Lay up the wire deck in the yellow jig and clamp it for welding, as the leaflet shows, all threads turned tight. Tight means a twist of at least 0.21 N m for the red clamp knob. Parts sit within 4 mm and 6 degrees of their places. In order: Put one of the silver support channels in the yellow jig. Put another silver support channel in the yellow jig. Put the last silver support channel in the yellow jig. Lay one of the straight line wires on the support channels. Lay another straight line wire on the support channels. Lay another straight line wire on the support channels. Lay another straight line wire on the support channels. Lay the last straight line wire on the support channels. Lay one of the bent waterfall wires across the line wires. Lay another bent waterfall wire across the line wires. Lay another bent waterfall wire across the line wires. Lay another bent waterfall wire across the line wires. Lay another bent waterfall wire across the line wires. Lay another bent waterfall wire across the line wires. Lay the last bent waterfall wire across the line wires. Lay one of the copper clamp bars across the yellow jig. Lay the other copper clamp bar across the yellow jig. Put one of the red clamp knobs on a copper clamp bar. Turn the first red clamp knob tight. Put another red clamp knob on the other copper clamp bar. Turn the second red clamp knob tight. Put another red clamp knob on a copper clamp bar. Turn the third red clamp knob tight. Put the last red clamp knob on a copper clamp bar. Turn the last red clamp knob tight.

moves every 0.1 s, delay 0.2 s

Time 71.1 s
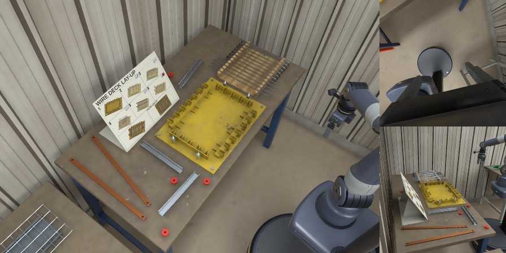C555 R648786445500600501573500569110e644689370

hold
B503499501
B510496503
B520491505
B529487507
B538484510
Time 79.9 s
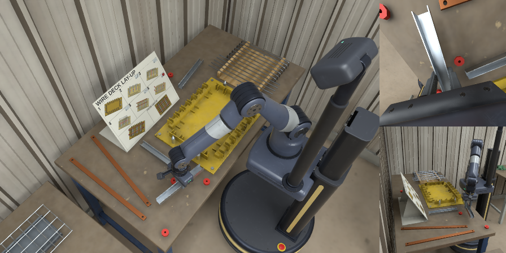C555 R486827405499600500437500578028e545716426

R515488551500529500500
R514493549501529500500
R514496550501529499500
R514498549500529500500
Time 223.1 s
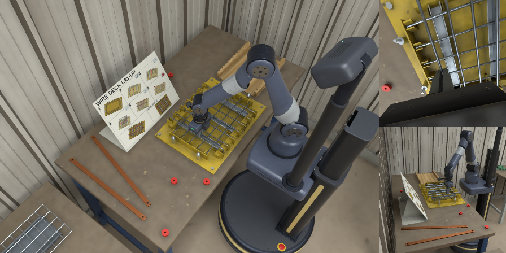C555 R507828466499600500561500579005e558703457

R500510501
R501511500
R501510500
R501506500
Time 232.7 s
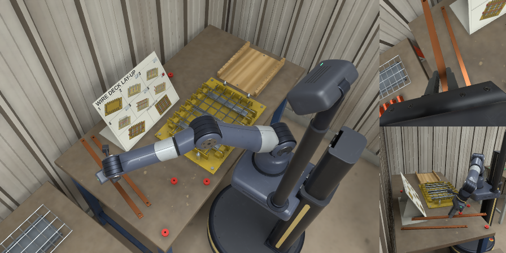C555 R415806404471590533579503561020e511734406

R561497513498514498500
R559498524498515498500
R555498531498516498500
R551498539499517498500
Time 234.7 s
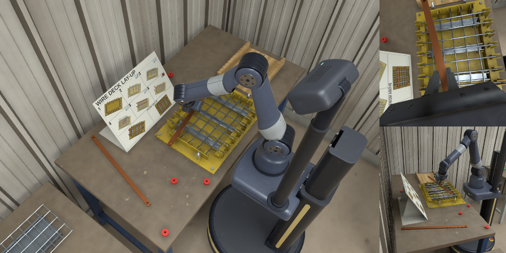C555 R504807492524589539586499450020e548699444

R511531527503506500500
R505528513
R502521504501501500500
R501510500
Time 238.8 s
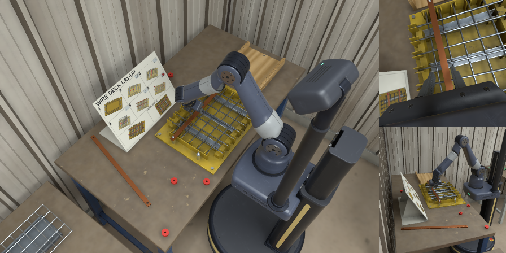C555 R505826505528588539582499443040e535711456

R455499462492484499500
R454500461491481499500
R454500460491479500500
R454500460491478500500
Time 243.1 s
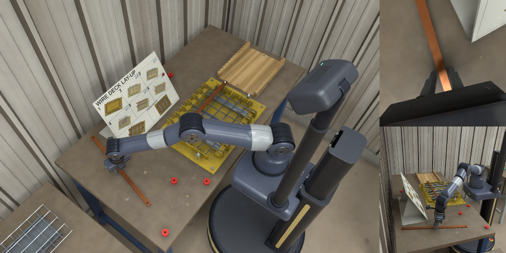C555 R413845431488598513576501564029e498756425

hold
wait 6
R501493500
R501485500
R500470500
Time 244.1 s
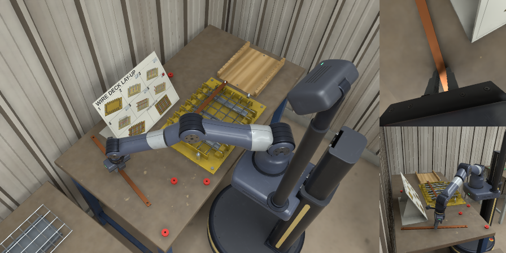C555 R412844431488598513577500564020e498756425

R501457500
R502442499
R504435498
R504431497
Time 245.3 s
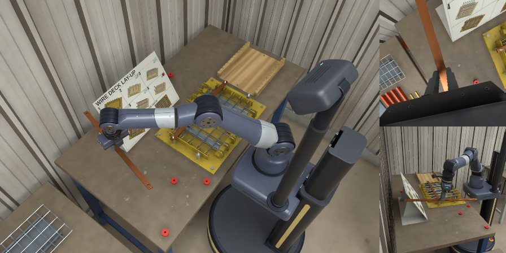C555 R422786424488598513576501564020e513726422

R549496485
R551497493499503500500
R552497501499507499500
R556497509499510499500
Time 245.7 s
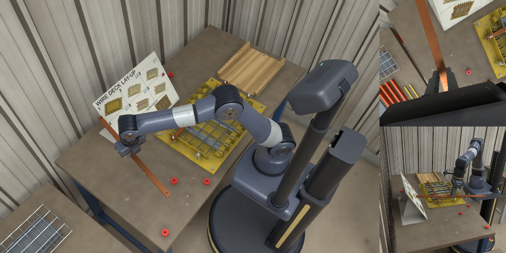C555 R440785415488598513577501564020e529710419

R560497517499512499500
R561497526499514499500
R558497531499516499500
R555497536499517499500
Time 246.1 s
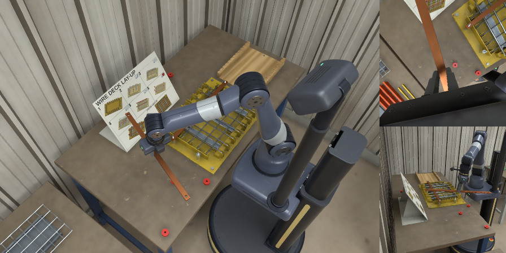C555 R464785418490599514585501553020e548698422

R553497539499518499500
R551497542499519499500
R549497545500520499500
R547497547500520499500
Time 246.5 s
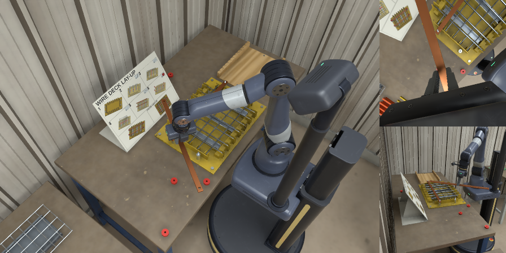C555 R489786432494599513596502529020e568691427

R545497547500520499500
R544497548501520499500
R543497550502520499500
R542500551502520499500
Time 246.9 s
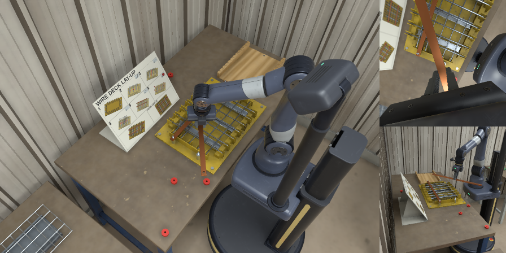C555 R510786451499599513600501498020e583689428

R540505551501519499500
R536518547502518499500
R531531540502517499500
R524545531502515499500
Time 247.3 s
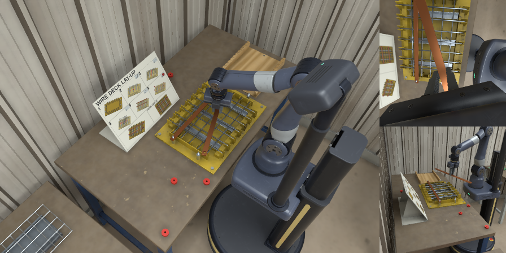C555 R529787472504599513595500468020e589689426

R517552522502513499500
R510554513501511499500
R504548507501509500500
R502536503501505500500
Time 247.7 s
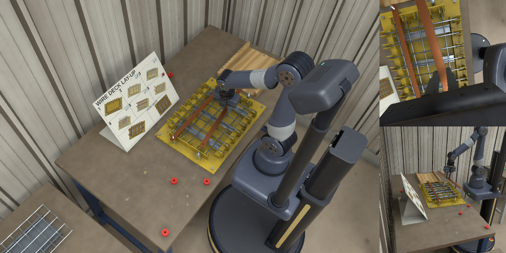C555 R540807486508599514584501446020e578690436

R501523501500502500500
R500510501
R500502500
hold
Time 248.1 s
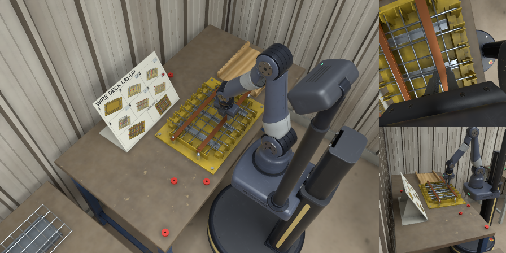C555 R541824488510598514579501439020e566694448

hold
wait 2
R500499500
hold
hold
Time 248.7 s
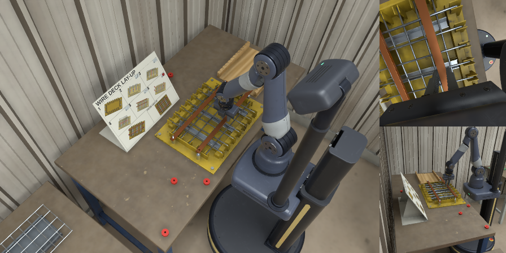C555 R541825488510598514579501439020e565695449

hold
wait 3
R499501500
R499504499
R499507499
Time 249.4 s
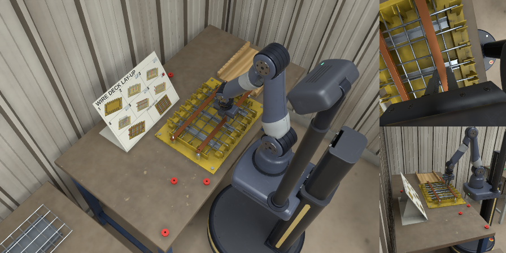C555 R541825488510598514579501439020e564695449

R500507499
R501507500
R501507500
R501508500
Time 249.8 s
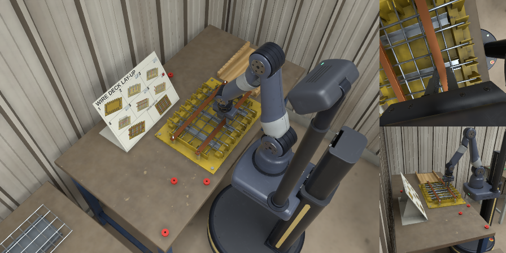C555 R540829488510598514579501439020e561696452

R501507499
hold
R500499500
hold
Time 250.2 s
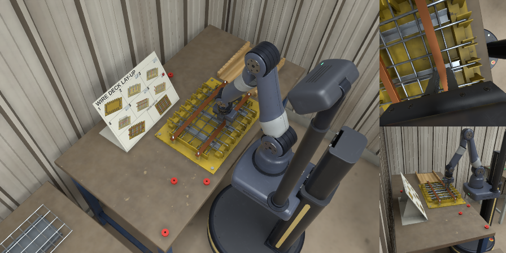C555 R540833488510598514579501439020e558698455

hold
R501499500500500500512
hold
R501499499
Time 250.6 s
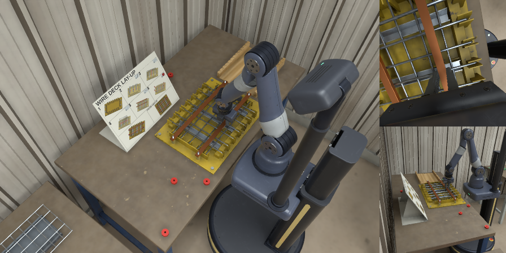C555 R540833488510598514579501439020e558699456

hold
hold
R500495500
R500489500500500500514
R500487498500498500500
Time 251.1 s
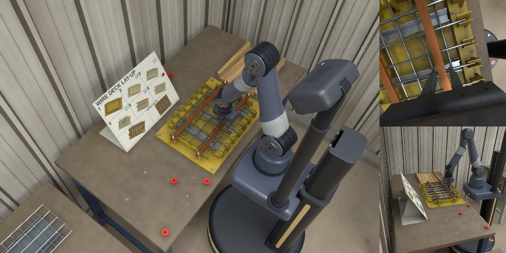C555 R540833488510598514579501439032e558698455

R499488493499496500500
R496492483498491499500
R493495472498484498500
R489498459497477498500
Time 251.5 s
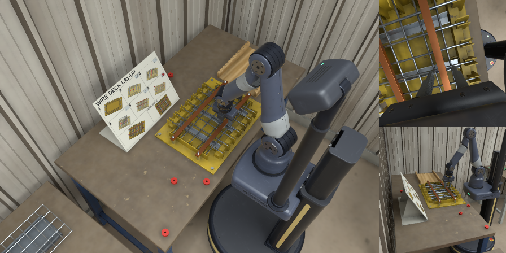C555 R540828486510599514581501441046e562696451

R486499449496471497500
R484500445495467497500
R482500443495465497500
R481500441494462497500
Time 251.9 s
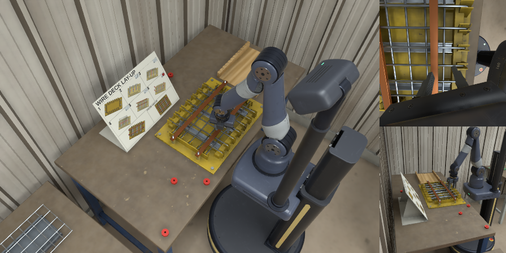C555 R535827469509599513596495471046e561694442

R480500442494462497500
R478501442494462497500
R476501441494460497500
R474500444494460498500
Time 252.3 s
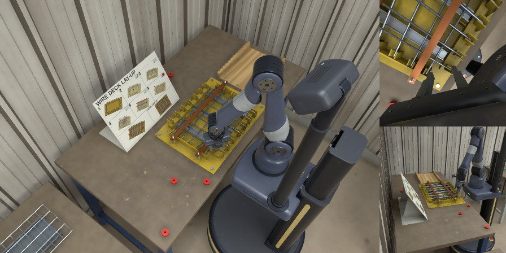C555 R526827444507599511596490526046e559694432

R473500444495460499500
R471500445495460499500
R470500445495460498500
R469500446495460498500
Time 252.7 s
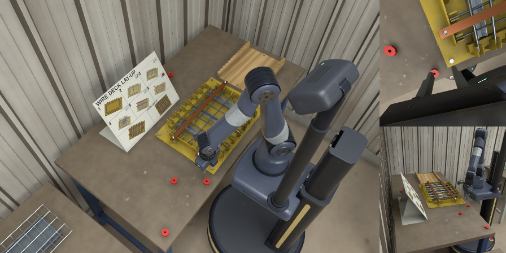C555 R514827419505600508563490577046e552696421

R468500446495460499500
R466500447496460500500
R465500448496460500500
R464500449496461500500
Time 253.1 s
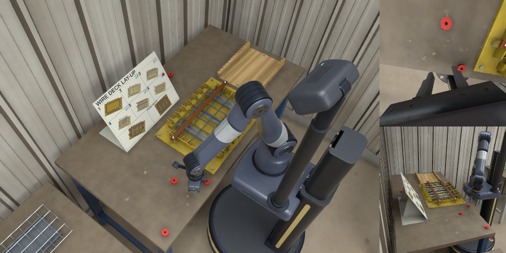C555 R500827395503600505507495600046e545701411

R463500450497463501500
R463500452497465501500
R466501457498469501500
R472504465498475501500
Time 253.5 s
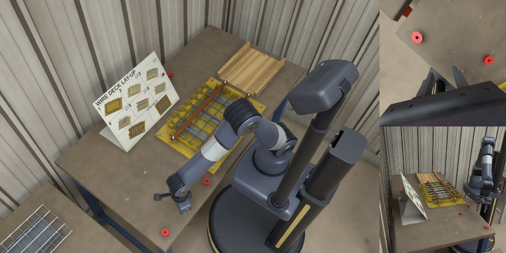C555 R484827373501600502450499587046e536709400

R480508474498481501500
R488511486499489501500
R496512495499494501500
R500507499
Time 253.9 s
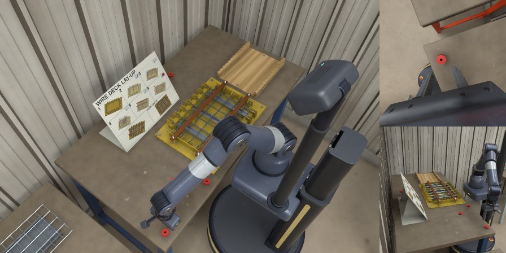C555 R471829357500600500420500560046e529719392

hold
R500500501
hold
hold
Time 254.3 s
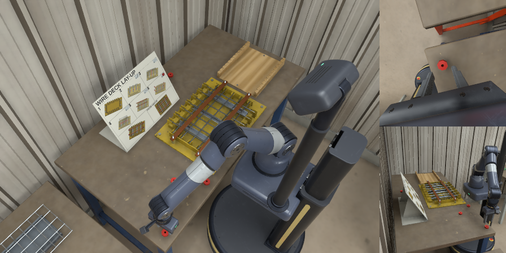C555 R470832355499600499417500556046e527722390

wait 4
R501503500
R501508500
R500514499500501500500
R500519498
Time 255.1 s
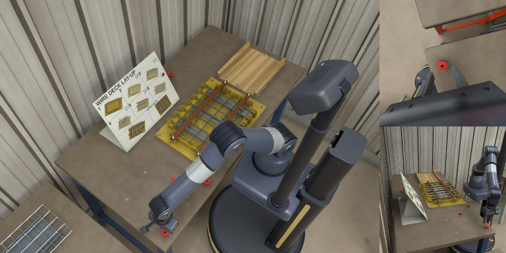C555 R470833355499600499417500556046e527722390

R500519498500501500500
R500516500
R500512501
R501508501500500500460
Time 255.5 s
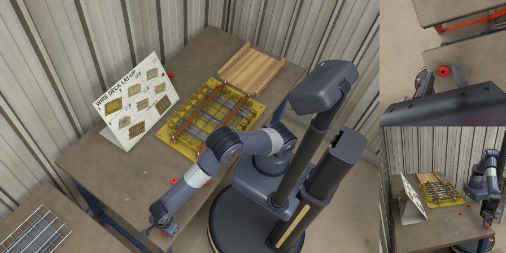C555 R469841354499600500418500557046e524727388

R501504500500500500460
R501501500500500500460
R501499501500500500467
R501499501
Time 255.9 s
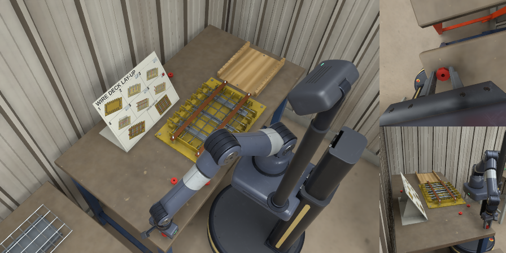C555 R469845354499600500418500557030e522729387

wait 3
R500493500
R500486502
R501481511500497500500
R502479522500492500500
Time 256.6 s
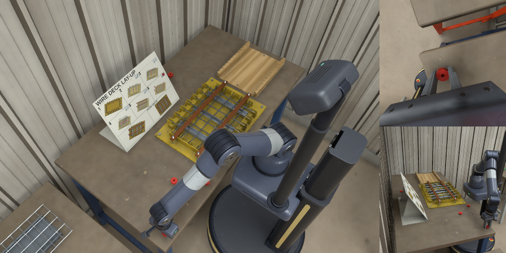C555 R469844354500600500418500557029e523729387

R503480538500487500500
R503482553500483500500
R503486562500478500500
R504489564500474500500
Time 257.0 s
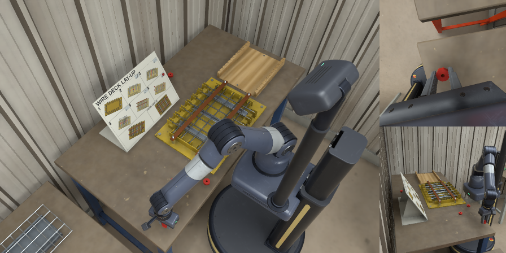C555 R470836364499600500412500548029e526721394

R503491565501472500500
R503492566501470500500
R504492565501469500500
R504492565501469500500
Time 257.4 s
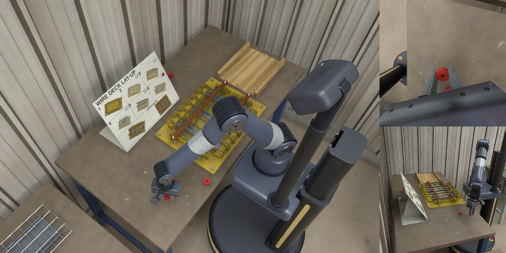C555 R472831392499600499401499512029e529712409

R504493565501469500500
R503493565500469500500
R503493566500470500500
R503493565501472500500
